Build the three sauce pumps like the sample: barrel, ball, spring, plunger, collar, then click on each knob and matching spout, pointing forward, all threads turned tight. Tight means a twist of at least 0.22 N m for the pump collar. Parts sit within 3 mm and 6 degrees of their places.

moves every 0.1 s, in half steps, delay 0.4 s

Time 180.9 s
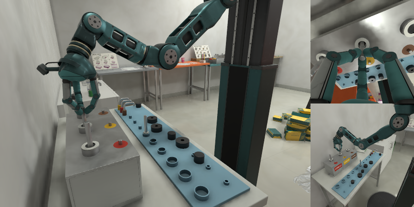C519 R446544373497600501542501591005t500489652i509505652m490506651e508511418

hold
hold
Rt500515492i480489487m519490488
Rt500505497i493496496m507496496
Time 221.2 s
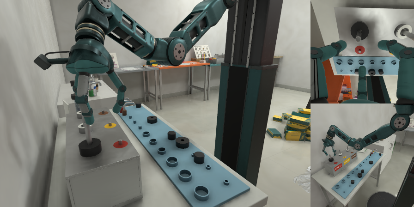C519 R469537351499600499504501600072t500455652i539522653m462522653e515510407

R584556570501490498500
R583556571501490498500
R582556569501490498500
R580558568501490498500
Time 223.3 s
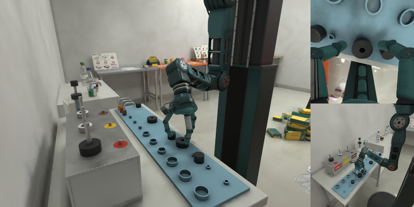C519 R524583397500600500479500598065t500459653i536521653m465520653e571542452

R500500500t500505500i495497500m505497500
Rt500505500i495497500m505497500
Rt500505500i499500500m501500500
Rt500503499i495497498m505497498
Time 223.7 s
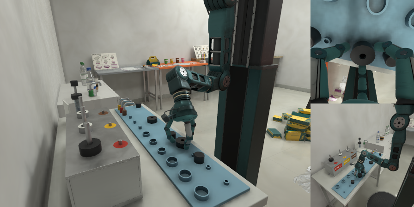C519 R524587397500600500478500598053t500465653i530517653m470517653e572542453

Rt500507497i488493495m511494495
Rt500512496i482490493m518490493
R498496499t500513495i482490492m518490492
R486478496i482490493m518490493
R471456492500502500500
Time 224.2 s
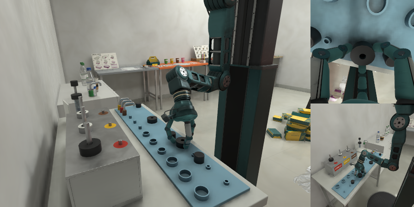C519 R524587397500600500478500598048t500468653i528516653m472516653e572542453

R448442485t500512496
R429438479500504500500
R415438475500504500500
R413438475500504500500
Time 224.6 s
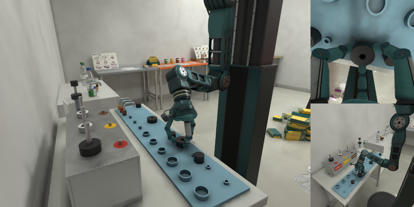C519 R522584397500600500479500598046t500469652i527516652m473516652e569542451

R413438475500504500500
R413438475502504501500
R413440475502504501500
R413440475500504500500
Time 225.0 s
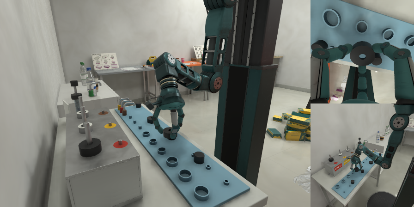C519 R507572392500600500481500598046t500469652i527516652m473516652e553540441

R413440475500504500500
R415438475499504502500
R415438475499504502500
R415440475499504502500
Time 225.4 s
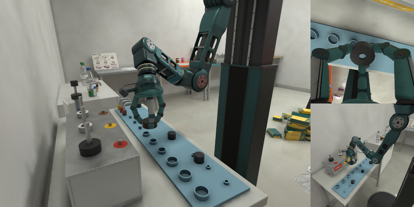C519 R490559387500600500484500599046t500469652i527516652m473516652e534534431

R415440475499504502500
R419444477499504502500
R429450479499504502500
R442458482
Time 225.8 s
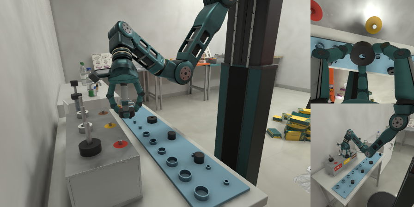C519 R472546382500600500487500599046t500469652i527516652m473516652e517522424

R458468487499502502500
R469476491
R483488495i482491493m518491493
Ri482491493m518491493
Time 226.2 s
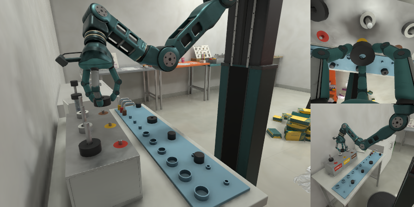C519 R456536377500600500489500599046t500469652i527516652m473516652e505509420

R500500500i482491493m518491493
Ri481491493m518491493
R498502499i481491493m518491493
R483518489i481491493m518491493
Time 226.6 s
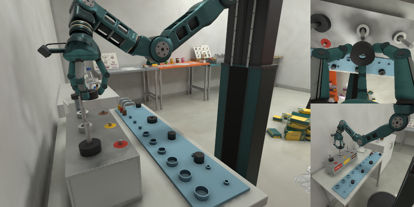C519 R450532376499600500490500600046t500469652i527516652m473516652e502504418

R468532478i481491493m518491493
R474536480i481491493m518491493
R489532491i481491493m518491493
R501528498i481491493m518491493
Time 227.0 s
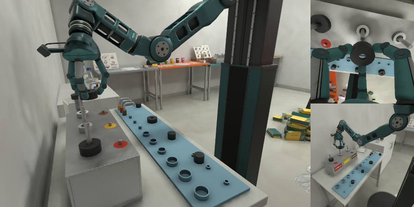C519 R450532376499600500490500600046t500469652i527516652m473516652e502503418

R502524501i481491493m518491493
R500522500i481491493m518492493
R499524502i481491493m518492493
R500536500i481491493m518492493
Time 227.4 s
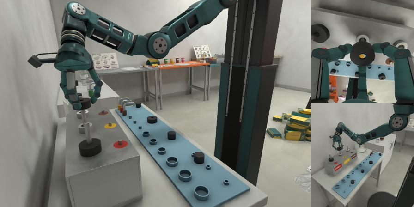C519 R446539372499600500490500600046t500469652i527516652m473516652e501502417

R500546500i481492493m518492493
R502544501i481492493m518492493
R502536501i481492493m518492493
R500526500i481492493m519492493
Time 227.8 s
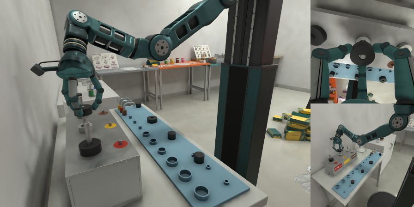C519 R446544373499600500490500600046t500469652i527516652m473516652e502504418

R500520500500508500500i481492493m519492493
R500516500500544500500i482492493m518492493
R500514500500584500500i482492494m518492493
R501514503501608498500i482492494m519492493
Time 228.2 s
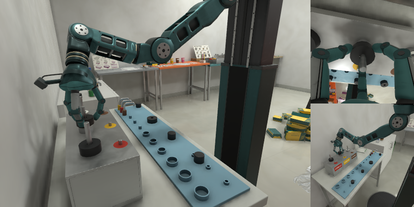C519 R446553373499600500490500600046t500469652i527516652m473516652e503506418

R502504501498604499500i481492493m518492494
R502502501497568501500i481492493m518492494
R503504499499528502500i481492493m518492494
Ri481492493m518493494
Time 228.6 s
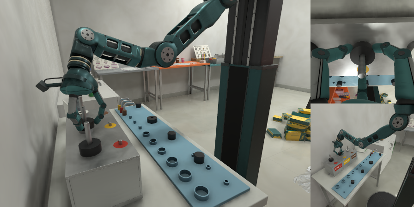C519 R446554373499600500528500596046t500469652i528516652m473516652e509513419

Ri481492493m518493494
Rt500509497i486494495m514494495
R504502502501500498500t500503499i495498499m505498499
R503502503t500499500i501500500m499500500
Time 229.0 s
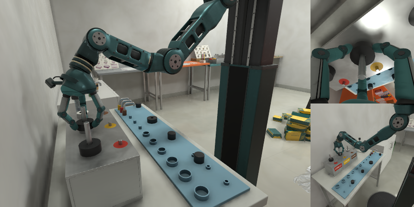C519 R446554373498600500564501577046t500469652i528516652m473515652e513515418

R504504506t500499500m499501500
R507504509503500499500t500499500i501501500m498501500
R508500512503502497500t500499500i502501500m498501500
R510500517504502495500t500497499i505503500m495503500
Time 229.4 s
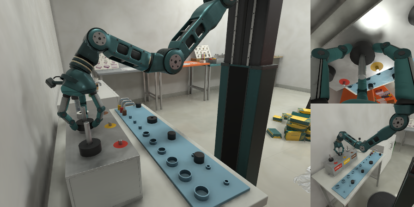C519 R446554373499600500564501577048t500468652i529516653m473516652e513515418

R512500522504502495500t500491499i509505500m491505500
R514500528504500495500t500487499i513507500m487508500
R516500530505500493500t500483499i515509500m485509500
R513500531505502493500t500482498i516509500m484509500
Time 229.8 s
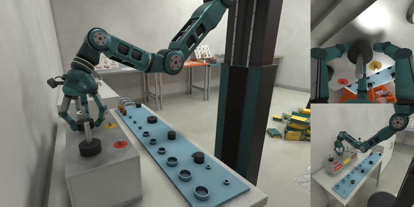C519 R447554374500600501564499577057t500460653i531518653m470517652e513516418

R503500540504506495500t500487499
R497500549503510499500
R507500551t500500501
R526500546t500504501
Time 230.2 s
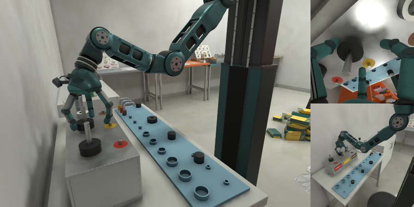C519 R450554379503600504564495576099t500436651i547527653m453527652e514518420

R544500529501496498500t500507501
R556500506501490498500t500510501
R558500476499484497500t500510501
R552500448499480497500t500505501
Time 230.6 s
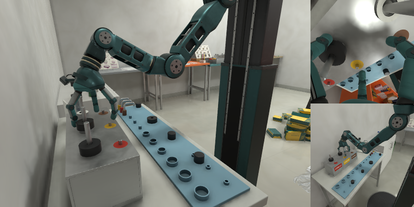C519 R451554390504600505568494573113t500427651i553531653m448530652e516521425

R526500433500482500500
R496502436500486500500t500494500
R468502452500494500500t500492500
R451500473500502500500t500492500
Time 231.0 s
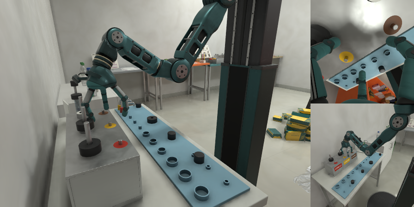C519 R461554389504600504563494577101t500445652i553531653m447530652e522526426

R443498496500510500500t500494500
R442498519500516500500t500497500
R457498541500516500500t500502500
R476498553499514502500t500506500
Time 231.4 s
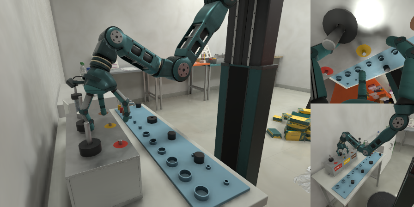C519 R459555379504600505559494581105t500440653i553531653m447530652e520523422

R504500554499510502500t500508500
R527500544t500509501
R546498526500496500500t500508501
R556498506501490498500t500508501
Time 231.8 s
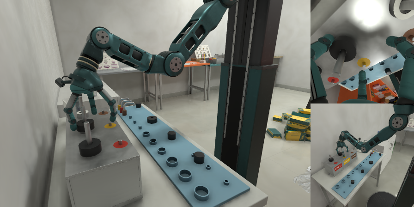C519 R449554384505600505566494574110t500432652i553531653m447530652e514519423

R555500477501484498500
R544500456500482500500
R521500444500484500500t500496500
R498500443500490500500t500493499
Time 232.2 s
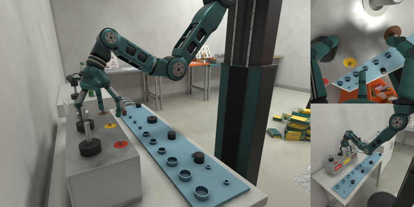C519 R456554392504600504567494574103t500443653i553531653m447530652e519524427

R471500451t500491499
R451500467500502500500t500490499
R441498491499510502500t500491500
R441498517499516502500t500494500
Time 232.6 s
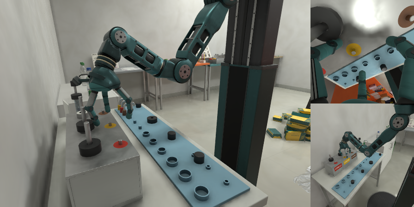C519 R462554383504600505559493580100t500447653i553531653m447530652e521524423

R455498540499516502500
R472498551500514500500t500503500
R484498543500510500500t500506501
R489498526t500507501
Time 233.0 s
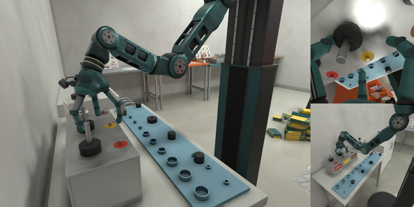C519 R452555379504600505563493578110t500432652i553531653m447530652e515519420

R492500508t500505501
R496500500
Rt500501500
hold
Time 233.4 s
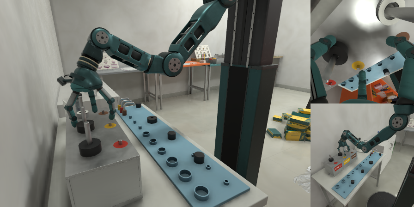C519 R448554388505600504568493573107t500436652i553531653m447530652e513518424

R500500496
R498500464499496502500
R502500434499490502500
R531498437500486500500
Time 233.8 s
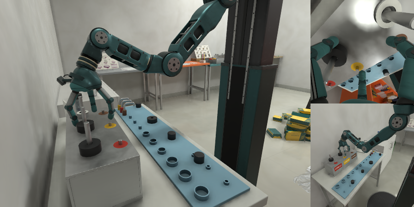C519 R447554388505600505568493573106t500439653i553531653m447530652e513518424

R557500463500486500500
R542500494
R507498514500500500500
R477498525500508500500
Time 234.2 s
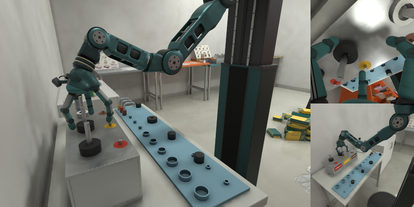C519 R449554378504600505563494577106t500439653i553531653m447530652e513516419

R465500531500512500500
R470500542500512500500t500505500
R483500547500512500500t500507500
R489500541t500508500
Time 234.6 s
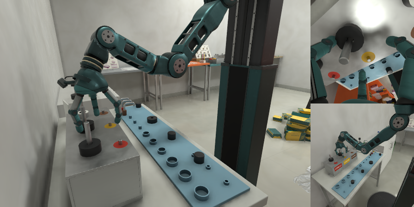C519 R453554378504600505562494578108t500434652i553531653m447530652e516519420

R491500522t500509500
R491500479501496498500
R498500438500492500500t500501501
R529500436502488501500t500497501
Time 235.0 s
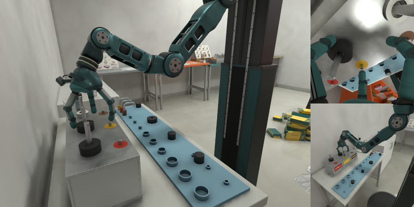C519 R448554386504600504568494574107t500436652i553531653m447530652e514519423

R557502461502486501500
R544500494t500498500
R506498516498500499500
R477498525498506499500
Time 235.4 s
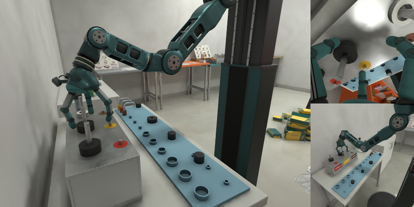C519 R449554378504600505564494577104t500441653i553531653m447530652e513516419

R464500530500510500500
R470500542502514501500t500506500
R483500547501512498500t500507500
R489500541501508498500t500508500
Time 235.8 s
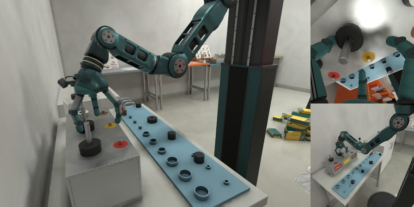C519 R453554378504600504562494578109t500434652i553531653m447530652e516519420

R491500522t500509500
R492500477500498500500t500507500
R498500438500492500500t500501500
R529500436500486500500t500497500
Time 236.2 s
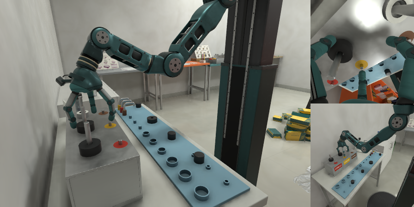C519 R448554386504600504567494574107t500437652i553531653m447530652e513518423

R557502461500484500500t500496500
R544500494
R507498514499500502500
R477498525500508500500
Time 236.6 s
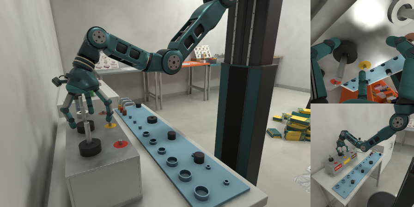C519 R449554378505600505564493577104t500441652i553531653m447530652e513516419

R464500530500512500500
R468500541500512500500t500506501
R483500547500512500500t500507501
R489500541t500508501
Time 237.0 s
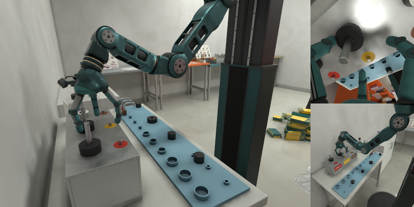C519 R453554378503600505562494578109t500434652i553531653m447530652e516519420

R491500522t500508501
R490500476503498499500t500507500
R498500438502492501500t500502500
R529500436500486500500t500498500
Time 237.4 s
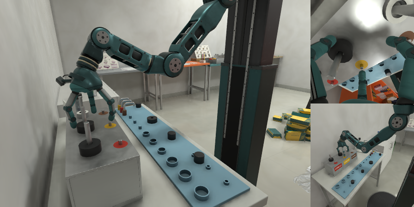C519 R448554386504600504567495574107t500436652i553531653m447530652e514519423

R557502463500486500500t500497500
R544498494
R509498515500500500500
R477498525498506499500
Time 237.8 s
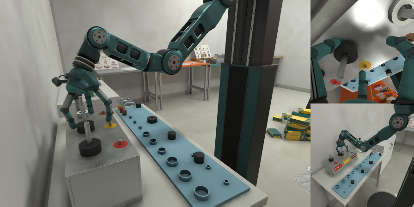C519 R449554378504600505564494577104t500441653i553531653m447530652e513516419

R464502530500510500500
R468502541501514498500
R483502547501512498500t500506500
R489500541500508500500t500507500
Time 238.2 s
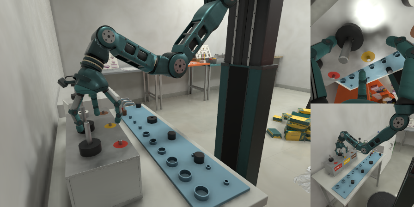C519 R453554378503600504562494578108t500435652i553531653m447530652e516519420

R490502528t500508500
R492502514
Rt500502500
Rt500498500
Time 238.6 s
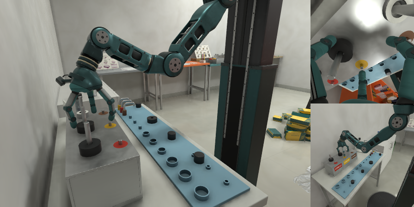C519 R448554386504600504567494574107t500437652i553531653m447530652e514519423

Rt500497500
R500498496
R499498465500496500500
R504500434500492500500
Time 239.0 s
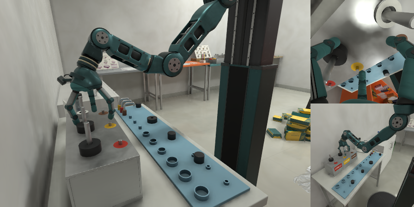C519 R447554387504600504568494573104t500441652i553531653m447530652e513519424

R531500437502486501500
R554500464500486500500
R542500494500492500500
R507498514500500500500
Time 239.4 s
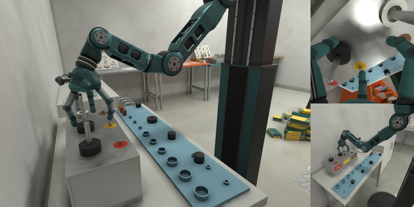C519 R447554381504600504566494575105t500439652i553531653m447530652e512516421

R478498526500506500500
R465502531501512498500
R468502541501514498500t500504501
R479502550500512500500t500507501
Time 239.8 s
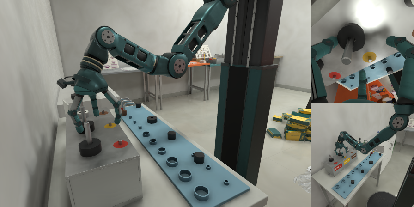C519 R454554377503600505561494579107t500437652i553531653m447530652e516519419

R489500543500508500500t500508501
R490500524t500509501
R492500477502498501500
R500502437502492501500t500500499
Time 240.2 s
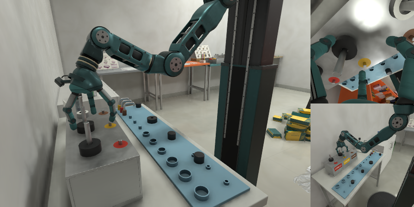C519 R449554384504600504566494574109t500434652i553531653m447530652e514518422

R529502436500486500500t500497500
R556500460500484500500t500497500
R541498495500492500500
R506496516500500500500
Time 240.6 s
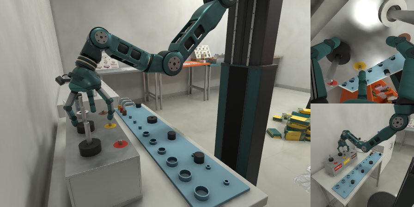C519 R447554381504600505566494575104t500441653i553531653m447530652e512516421

R477500525498508499500
R466502529500512500500t500502500
R470504540501514498500t500504500
R480502548503512499500t500507500
